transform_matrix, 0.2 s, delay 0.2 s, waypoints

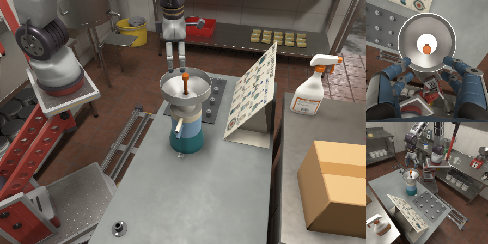R 523 -334 1176, 0 -1 -100, -50 -86 1, 65, tips 18 -40 147, 18 41 146, -18 38 147, -18 -38 147. Base. Camera 153 -955 1625, 37 60 -71, 83 -55 -3
matrix: 0.864 -0.503 0.002 0.523 -0.503 -0.864 -0.007 -0.334 0.006 0.005 -1.000 1.176; gripper: 0.065; thumb: 0.018 -0.040 0.147; index: 0.018 0.041 0.146; middle: -0.018 0.038 0.147; ring: -0.018 -0.038 0.147
base: 0.000 0.000 0.000

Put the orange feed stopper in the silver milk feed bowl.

matrix: 0.864 -0.503 -0.005 0.485 -0.503 -0.864 -0.006 -0.311 -0.001 0.008 -1.000 1.216; gripper: 0.071; thumb: 0.018 -0.044 0.147; index: 0.018 0.044 0.147; middle: -0.018 0.043 0.147; ring: -0.018 -0.043 0.147
base: 0.000 0.000 -0.001
